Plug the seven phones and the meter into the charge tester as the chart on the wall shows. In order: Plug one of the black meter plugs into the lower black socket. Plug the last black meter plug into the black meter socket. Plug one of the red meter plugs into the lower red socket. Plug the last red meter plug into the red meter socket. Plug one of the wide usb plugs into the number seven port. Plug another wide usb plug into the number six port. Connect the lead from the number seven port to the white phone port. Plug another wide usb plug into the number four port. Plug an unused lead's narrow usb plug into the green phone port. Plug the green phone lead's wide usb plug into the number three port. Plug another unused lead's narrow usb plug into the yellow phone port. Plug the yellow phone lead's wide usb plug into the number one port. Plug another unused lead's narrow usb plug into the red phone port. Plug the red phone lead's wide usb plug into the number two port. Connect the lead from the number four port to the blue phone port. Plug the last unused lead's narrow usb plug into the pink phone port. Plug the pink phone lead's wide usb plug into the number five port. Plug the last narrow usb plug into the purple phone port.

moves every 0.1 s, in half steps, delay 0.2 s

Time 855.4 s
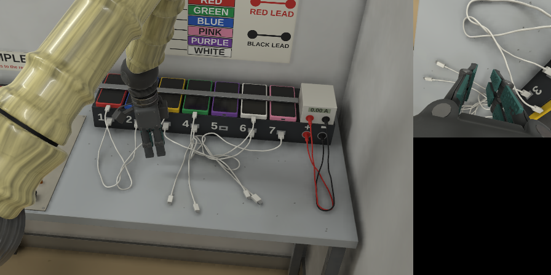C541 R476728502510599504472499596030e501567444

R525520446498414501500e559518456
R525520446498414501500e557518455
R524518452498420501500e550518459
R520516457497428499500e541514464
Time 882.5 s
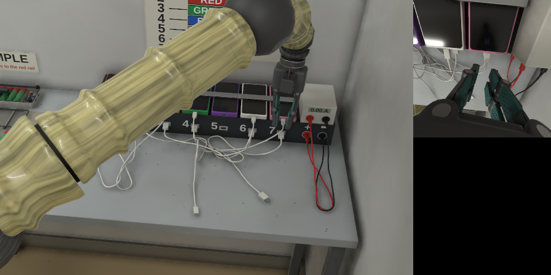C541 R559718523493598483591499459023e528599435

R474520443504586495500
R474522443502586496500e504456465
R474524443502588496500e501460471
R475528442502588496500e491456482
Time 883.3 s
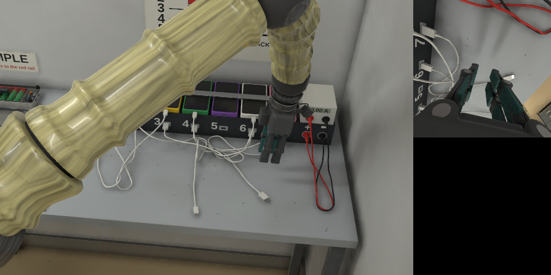C541 R548728499490599502485500401027e527579424

R477522448497582495500
R480522453498572497500
R485516465498554497500
R491510478497534499500e484494515
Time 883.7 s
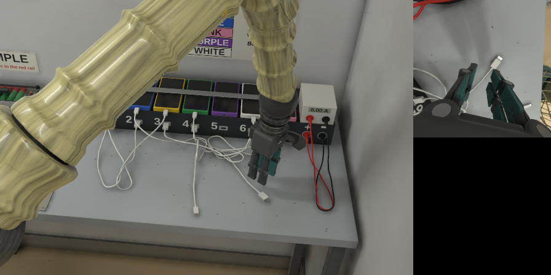C541 R543734487495600505431500428031e517572432

R495504489497516499500e495498503
hold
hold
hold
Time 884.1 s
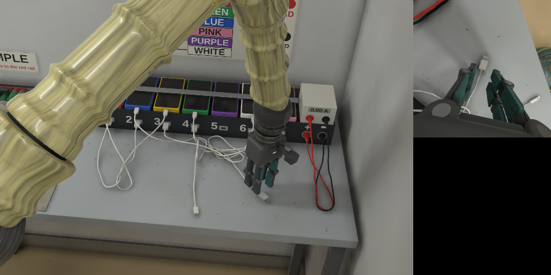C541 R542736484496600504420500440031e515571433

hold
R498508501500500500497
R501518502502500499494
R502530503
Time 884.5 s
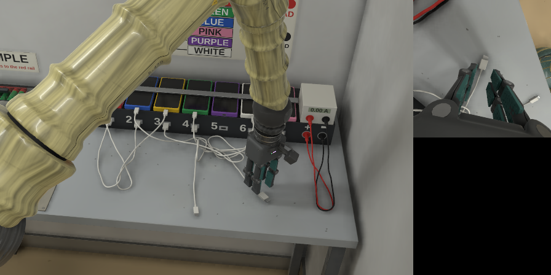C541 R542736484496600504420500440031e515572434

R500534504
R499526503500502500500
R500516500
R500506500
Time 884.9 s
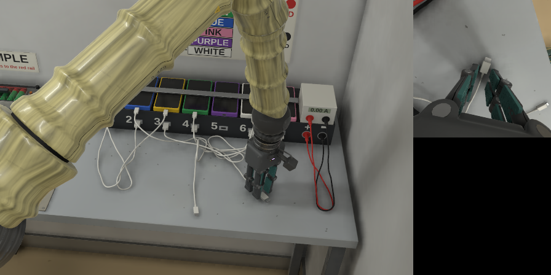C541 R542743485497600504420500440025e516577436

hold
R497502499502500499475
hold
hold
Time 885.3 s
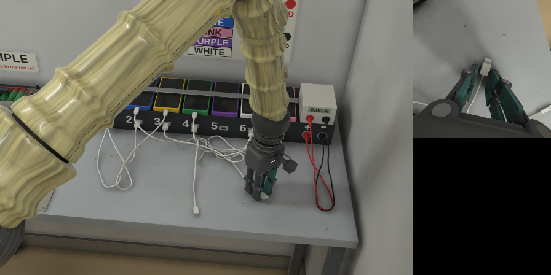C541 R543743485497600505420500441025e516577437

R501502502
hold
hold
hold
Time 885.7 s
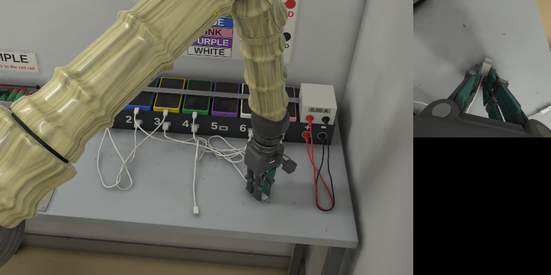C541 R542743485497600505419501441015e516577437

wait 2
R499492498
R496482498
R497464499
R497450499
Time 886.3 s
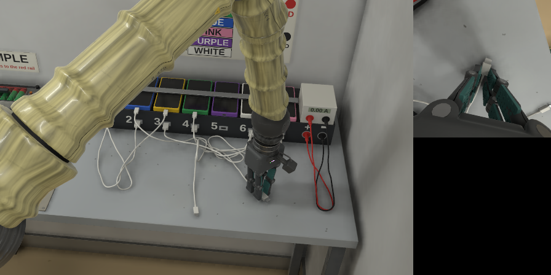C541 R542742485497600505420501441015e516576436

R498442501498498501500
R497440502498494501500
R494450509500480500500
R486464516500464500500
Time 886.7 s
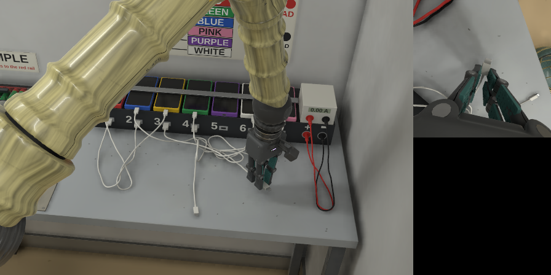C541 R542730485497600505421500439015e513567432

R480480524498444501500e513498483
R475490532500428500500e521510484
R473496536500420500500e523516488
R470498538500418500500e525522491
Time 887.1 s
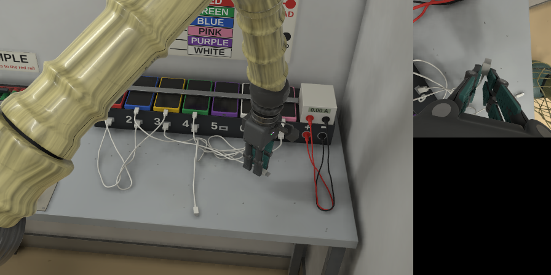C541 R538725490495600503451501413015e514565428

R470500538500418500500
R470500538501418502500
R471498537501418502500
R471498537500416500500e521528499
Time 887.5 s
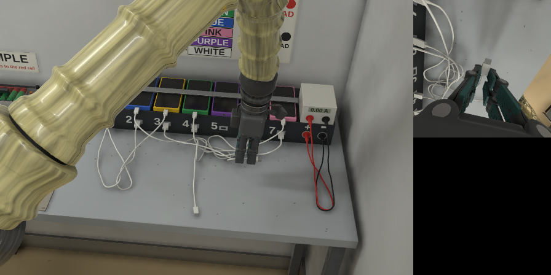C541 R532724498494600500511501401015e519570427

R469500536500416500500e520532502
R470500538500418500500e515530505
R471506537501418502500
R471510537501418502500
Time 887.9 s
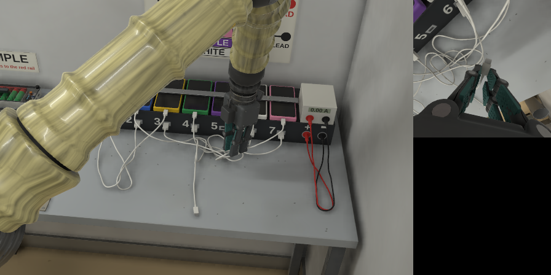C541 R526724506495600497568501426015e523577428

R474520538500422500500
R475526539500430500500e503542527
R482526542500446500500e503544527
R489522542502464499500e496538528
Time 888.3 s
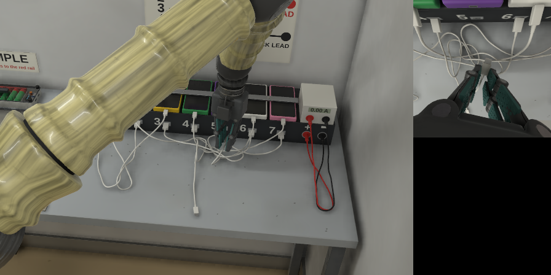C541 R520728514497600494597502476015e524585433

R496516543502482499500
R499512540
R500512531
R500516519
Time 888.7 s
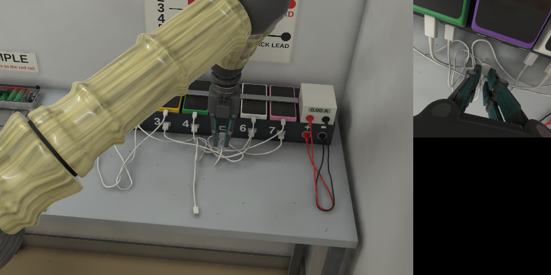C541 R519732523498600494600501492015e523592439

R499516510
R499514506
R500510504
R499506503
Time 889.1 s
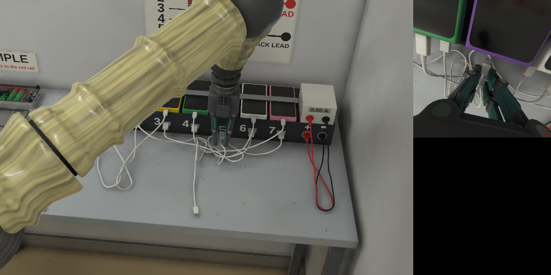C541 R519736526498600494600501492015e522596442

R498502501
hold
hold
R500496504500498500500
R504494510
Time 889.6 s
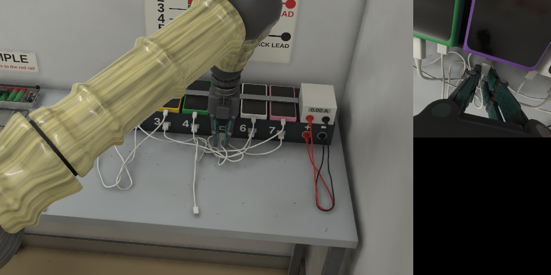C541 R519737527498600494600501492015e521597442

R502494511502500499500
R502496511
R500498512
R500500512
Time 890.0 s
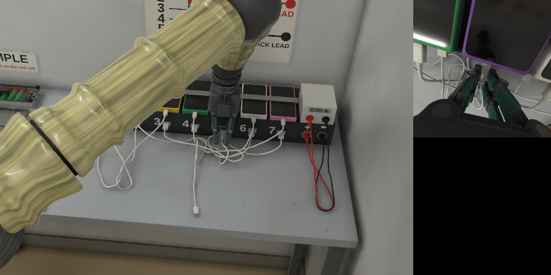C541 R520736529499600495600501493015e521597443

R500500514
R501500516
R500502519
R500502519
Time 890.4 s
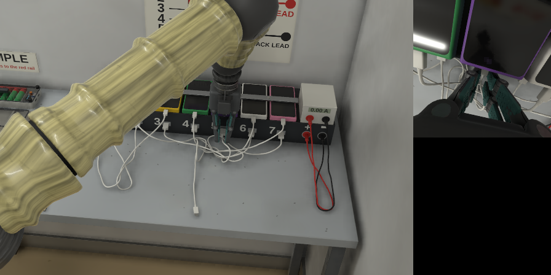C541 R520735531499600494600501492015e520598444

hold
hold
R500502504
R499502498e507500493
Re507502493
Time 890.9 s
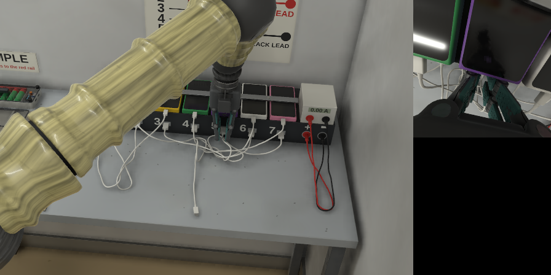C541 R520735532499600494600501493015e520598445

hold
hold
hold
R497500499500500500512
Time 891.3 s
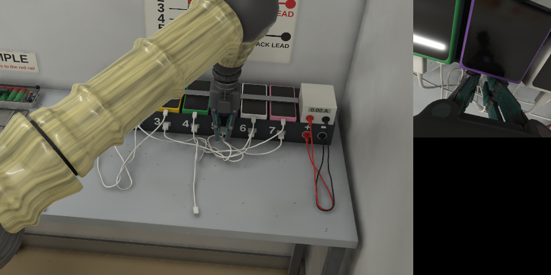C541 R520736532499600495600501493015e520598444

R498498501
R497492499
R498482497500502500500
R497472488500512500500
R493464478500524500500
